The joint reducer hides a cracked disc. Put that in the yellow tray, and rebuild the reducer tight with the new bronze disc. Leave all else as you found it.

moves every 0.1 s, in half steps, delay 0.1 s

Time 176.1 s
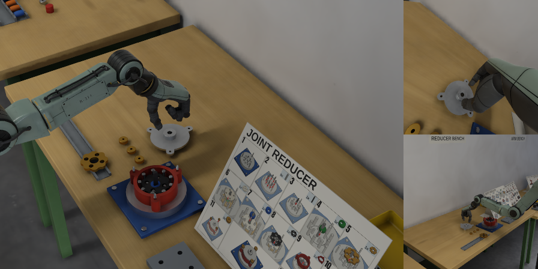C540 R475765579500600500585500552026t519524649i520588650m508552590r487549580e381715510

R500500500
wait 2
Rt500492501i500511499m500502505r500500501
Rt499470500i500534495m498516528r499503517
Rt500448489i501551485m496556544r497531547
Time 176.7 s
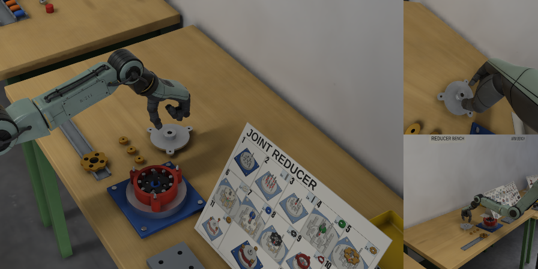C540 R475765579500600500585500552030t519523649i520591650m508552591r487549580e381714511

Rt499446479i507550479m497585532r495581548
Rt500463477i508531483m500583505r497598521
Rt501483487i506516490r501573493
Rm501519492
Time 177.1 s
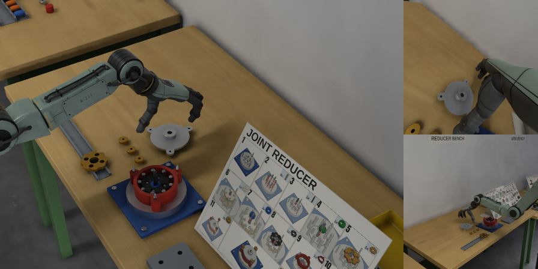C540 R475765579500600500585500552115t519469637i524646633m504623637r482605636e381714511

Rt501498497i500502498r501509494
R500498500t500501500i500497503m500500502r500499502
R500488500t500505503i500493506m500495506r500494506
R500474498t500508508i500491508m500492508r500490509
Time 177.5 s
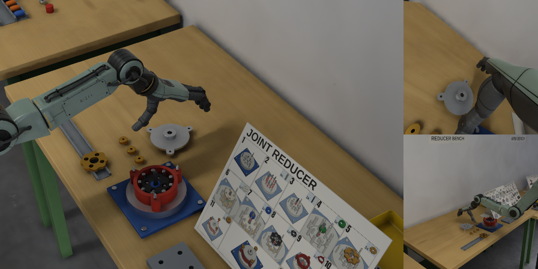C540 R475765579500600500585500552115t520457626i527654627m505655627r484655624e381714511

R500454494500502500500t500511509i500490509m500490509r500489509
R497444484500504500500t500511509i500489509m500489509r500489509
R494456460500512500500t500511507i500489508m500489508r500490508
R491476433500522500500i500489507m500489507r500489507
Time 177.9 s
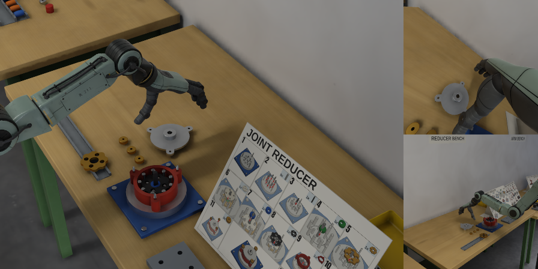C540 R475756577500600500586500551115t520468636i527642638m505644638r484642635e381715510

R489492405500530502500t500504502i500495503m500490506r500495503
R488498387498536502500t500503501i500495503m500496503r500495503
R486502379498540502500t500503502i500496502m500497502
R486502375498540502500t500506503i500497502
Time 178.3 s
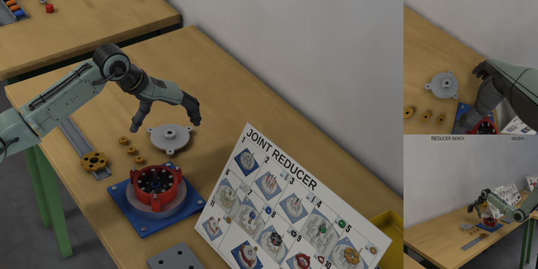C540 R472752558500600500595500531115t520477642i527633645m505631646r484633642e374720502

R486502381498538502500t500499499i500499500
R487502391498534500500t500506501i500494502m500496501
R490504413498528500500t500502502i500500501m500499501
R491506437498520502500i500501500
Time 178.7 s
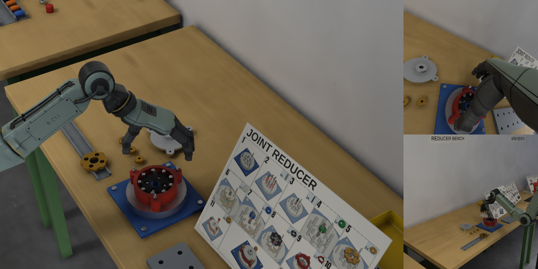C540 R469752532500600501600500503115t520481643i527628647m505629647r484630643e366725493

R496512464498512502500t500499500i500501499
R499520484t500501501i500501500
R500514496498502500500i500501500
Rt500501500
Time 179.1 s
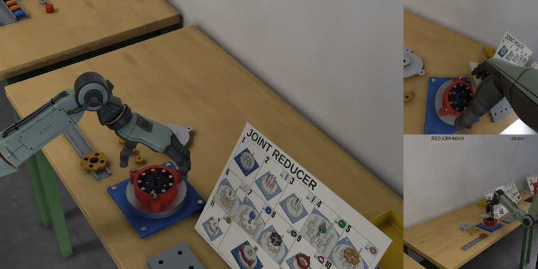C540 R468755523499600501600501493115t519482645i527629647m505629648r484630643e363727490

hold
hold
hold
hold
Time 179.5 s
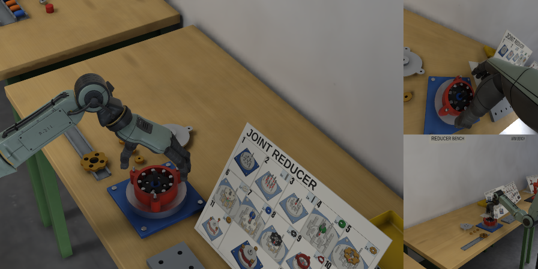C540 R468755523500600500600500492115t520483645i527629647m505629648r484630643e362727490

hold
R500510500
R500524500
R500542500
R500552500
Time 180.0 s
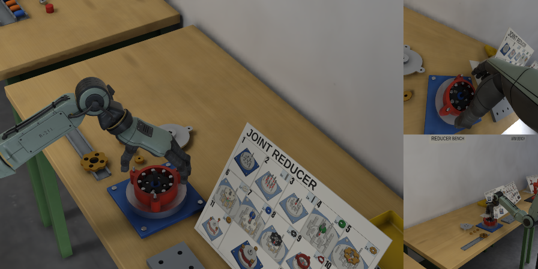C540 R468759523500600500600500492115t520483645i527629647m505629648r484630643e362727490

R500548500
R500536500
R498526500
R498520500
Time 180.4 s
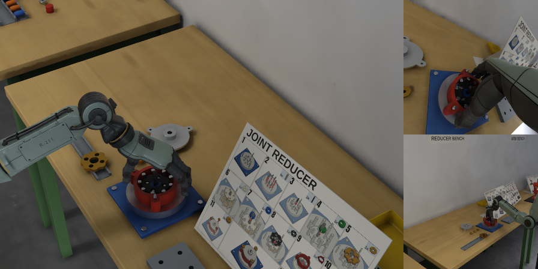C540 R468769523500600500600500492115t520483645i527629647m505629648r484630643e360727489

R500512500
R500504500
hold
Ri500498501m500498501r500498501
Rt500503503i500494503m500494502r500495502
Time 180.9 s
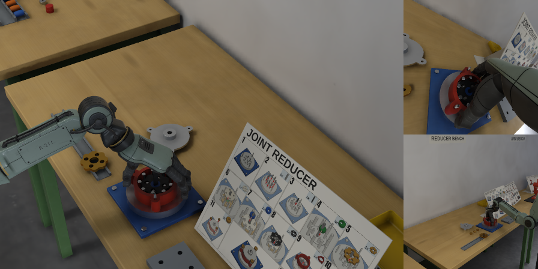C540 R468771523500600500600500492115t520483645i527629647m505629648r484630643e359728489

Rt500507504i500491503m500491502r500492502
Rt500510503i500490502m500490501r500490501
Rt500511502i500502500m500490500r500490500
Rt500503501i500499500m500501500r500494500
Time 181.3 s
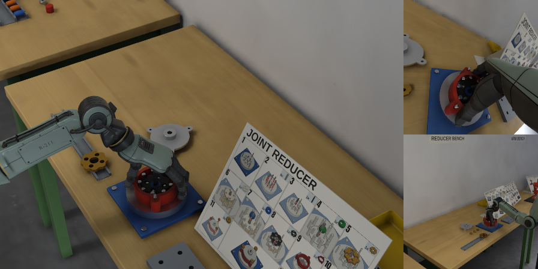C540 R468771523500600500600500492114t519487647i527621650m506618650r484620645e359728489

Rt501510504i500494502m500502500
Ri499490502m500499500
Rt500506502i499493502m500499500
Rt500506502
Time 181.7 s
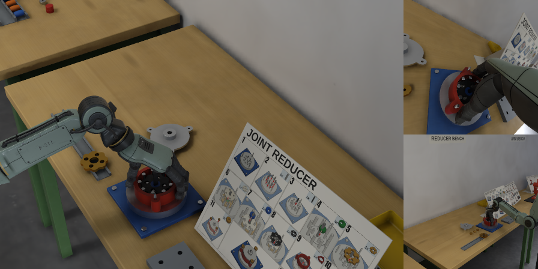C540 R468771523500600500600500492111t520490648i527621650m505619650r484616645e359728489

Rt500508502i500494501
Rt500510503m500499500
R500496500
R500490500
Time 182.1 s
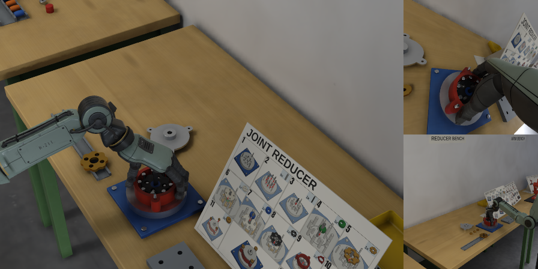C540 R468771523500600500600500492110t520490649i528620650m505619650r484616645e359728489

R502480500t500509502i499493502m500498500
R502470500t500511503i499491502m500496500r500498500
R502468500
R500468500t500511502i499491501m500496500
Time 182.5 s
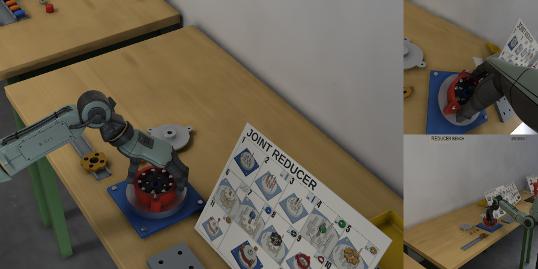C540 R468766524500600500600500492105t519494649i527618651m505617650r484615645e360727489

R500468500t500511502
R500470500i500498500m500499500r500499500
R500462500t500504500i500499500m500499500r500498500
R500456500t500488498i501506499
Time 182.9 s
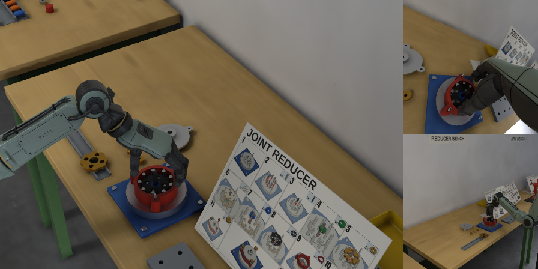C540 R468759524500600500600500492087t519505651i527610651m505614650r484613645e361727490

R500462500t500491498i501502499m500497500
R500474500t500493498
R500486500t500502499
Rt500500499i500499500
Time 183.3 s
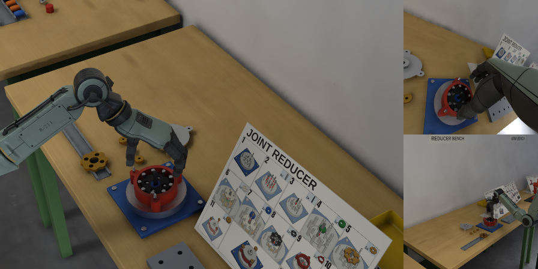C540 R468752524500600500600500492095t520497650i527612650m505612650r484612645e364726491

Rt500501500
Rt500502500
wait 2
Rt500509501i500495501m500497500
Rt500498500i500501500m500499500
R496500510t500499500i500501500
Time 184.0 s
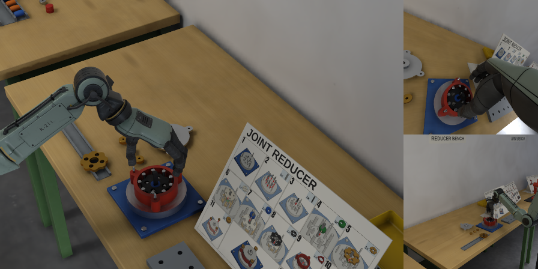C540 R468751524500600500600500492086t520504650i527609651m505610650r484612645e364726491

R489500525t500514500i500493500m500496500
R481498549t501531498i499483500m500491499
R472496573t502534497i499482500m500490499
R465496596t500484499i500509499m500506500
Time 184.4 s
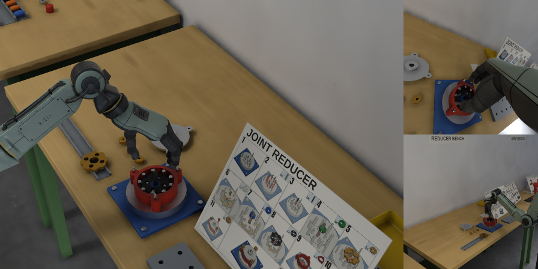C540 R466751529500600500600500492066t520518650i527601651m505605650r484612645e363726493

R458498616
R454496626
R452494626m500502500
R453494628
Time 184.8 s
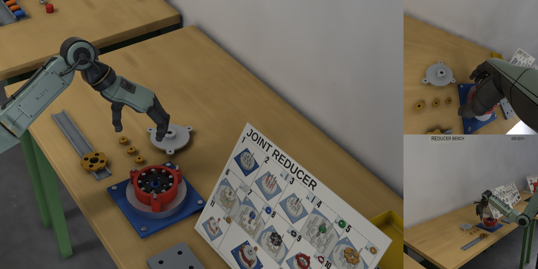C540 R456750557500600500600500492088t520503649i527610650m505611650r484612645e364724502

R453496628i500501500
R452496626
R454498624
R458510610
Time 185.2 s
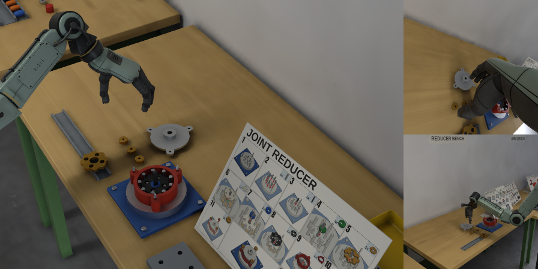C540 R445749586500600499600500492090t520502649i527611650m505611650r484612645e365719517

R465528590
R477554561
R488574533
R495586512
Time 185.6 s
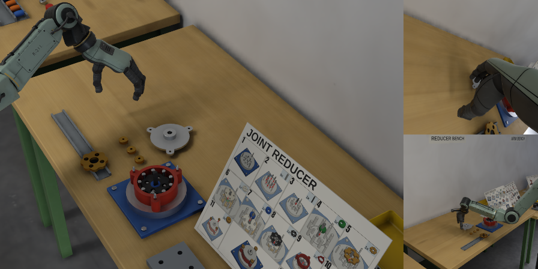C540 R438758604500600499600500492090t520502649i527611650m505611650r484612645e364713528

R500586502502500500500
R500572496
R500554496
R500538496
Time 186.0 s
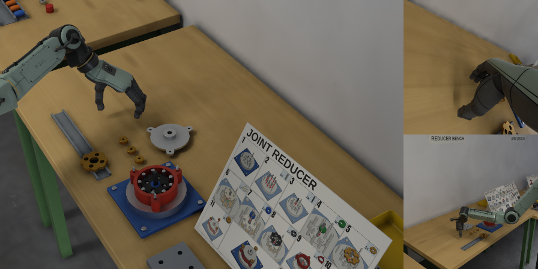C540 R438775605499600499600501492090t520502649i527611650m505611650r484612645e364713529

R502522498t500498500i500502500m500502500r500501500
R502510498t500494500i500505500m500505500r500505500
R500502500t500491500i500508500m500509500r500508500
Rt500490499i500510500m500510500r500510500
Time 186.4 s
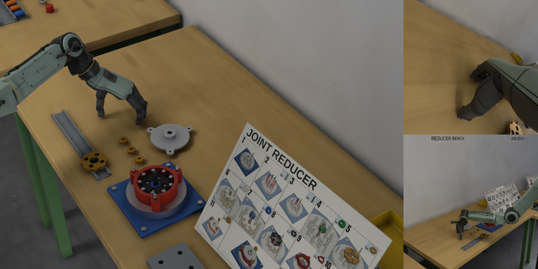C540 R438780605500600500600500492098t520497649i527615650m505614650r484615645e364713529

Rt500490498i500510498m500511499r500510500
Rt500491497i500509497m500510498r500510498
hold
hold
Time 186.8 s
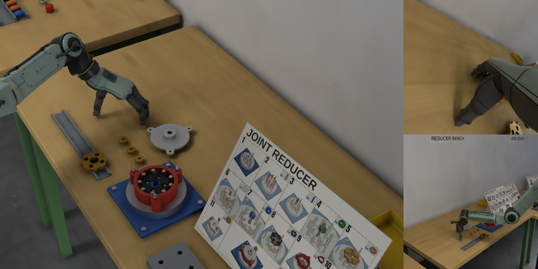C540 R438779605500600500600500492115t520485647i527628648m505628649r484629644e364713529

hold
hold
R500488498
R500472498
R500448498
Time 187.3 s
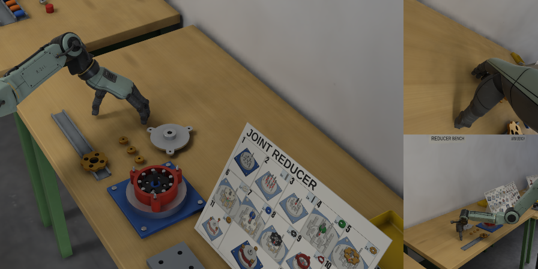C540 R438778605500600500600500492115t520483646i527629647m505630648r484630643e364713529

R502426492
R511414473
R518414451
R530432419
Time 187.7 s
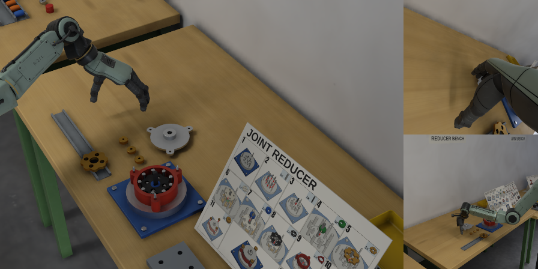C540 R439763602500600500600500492115t520483646i527629647m505630648r484630643e364715526

R539456394
R546480378
R548494372
R549500370
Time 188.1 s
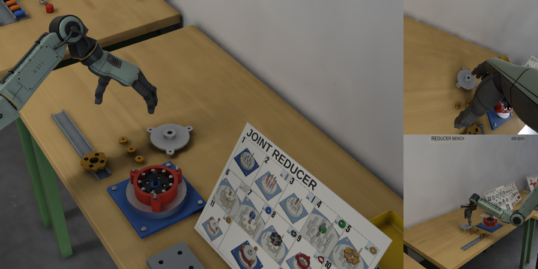C540 R447753580500600501600500492115t520483646i527629647m505630648r484630643e364720514

R548500372
R547502372
R546500374
R544500382
